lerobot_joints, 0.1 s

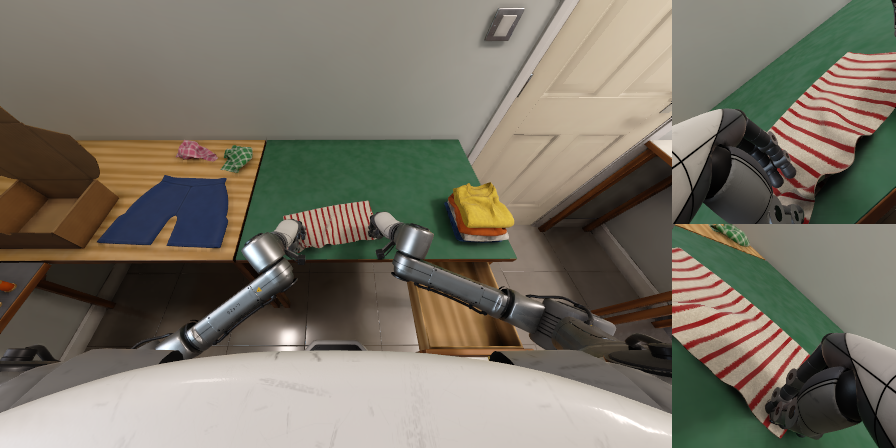R joints 16 40 -57 113 -3 -54 55, 535 -134 817, 16 6 -98, 92 35 17, 0, tips 19 51 134, 26 57 137, 8 51 135, -11 51 131. L joints 4 27 -45 120 -8 -68 48, 493 126 834, 12 -7 -99, -98 16 -13, 26, tips 15 -30 134, 25 -72 135, 6 -72 135, -11 -72 131. Torso joints 811. Base. Head 0 56. Camera 124 0 1497, 56 0 -83, 0 -100 0
{"right_j1.pos": 16.1, "right_j2.pos": 40.4, "right_j3.pos": -57.4, "right_j4.pos": 113.4, "right_j5.pos": -2.7, "right_j6.pos": -53.7, "right_j7.pos": 55.4, "right_grip.pos": 0, "right_thumb_x.pos": 18.7, "right_thumb_y.pos": 51.4, "right_thumb_z.pos": 133.5, "right_index_x.pos": 26.4, "right_index_y.pos": 56.7, "right_index_z.pos": 136.5, "right_middle_x.pos": 8.1, "right_middle_y.pos": 50.9, "right_middle_z.pos": 135.2, "right_ring_x.pos": -11.4, "right_ring_y.pos": 51.5, "right_ring_z.pos": 131.4, "left_j1.pos": 3.5, "left_j2.pos": 27.1, "left_j3.pos": -45.4, "left_j4.pos": 120.4, "left_j5.pos": -8.2, "left_j6.pos": -68.0, "left_j7.pos": 47.9, "left_grip.pos": 25, "left_thumb_x.pos": 15.1, "left_thumb_y.pos": -29.6, "left_thumb_z.pos": 134.1, "left_index_x.pos": 24.9, "left_index_y.pos": -72.0, "left_index_z.pos": 135.3, "left_middle_x.pos": 6.5, "left_middle_y.pos": -71.8, "left_middle_z.pos": 135.2, "left_ring_x.pos": -11.4, "left_ring_y.pos": -72.2, "left_ring_z.pos": 131.5, "t1.pos": 811.0, "forward.pos": 0.0, "left.pos": 0.0, "turn_left.pos": 0.0, "pan.pos": 0.1, "tilt.pos": 56.1}

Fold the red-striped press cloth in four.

{"right_j1.pos": 16.1, "right_j2.pos": 40.4, "right_j3.pos": -57.4, "right_j4.pos": 113.2, "right_j5.pos": -2.7, "right_j6.pos": -53.6, "right_j7.pos": 55.4, "right_grip.pos": 0, "right_thumb_x.pos": 22.6, "right_thumb_y.pos": 84.5, "right_thumb_z.pos": 114.1, "right_index_x.pos": 18.8, "right_index_y.pos": 32.2, "right_index_z.pos": 124.6, "right_middle_x.pos": 5.0, "right_middle_y.pos": 40.1, "right_middle_z.pos": 128.9, "right_ring_x.pos": -11.4, "right_ring_y.pos": 51.4, "right_ring_z.pos": 131.4, "left_j1.pos": 2.0, "left_j2.pos": 27.0, "left_j3.pos": -45.3, "left_j4.pos": 118.6, "left_j5.pos": -10.5, "left_j6.pos": -64.0, "left_j7.pos": 48.4, "left_grip.pos": 26, "left_thumb_x.pos": 15.2, "left_thumb_y.pos": -29.5, "left_thumb_z.pos": 133.9, "left_index_x.pos": 24.7, "left_index_y.pos": -72.1, "left_index_z.pos": 135.4, "left_middle_x.pos": 6.5, "left_middle_y.pos": -71.6, "left_middle_z.pos": 135.1, "left_ring_x.pos": -11.3, "left_ring_y.pos": -72.0, "left_ring_z.pos": 131.2, "t1.pos": 810.9, "forward.pos": 0.0, "left.pos": 0.1, "turn_left.pos": 0.0, "pan.pos": 0.2, "tilt.pos": 56.1}
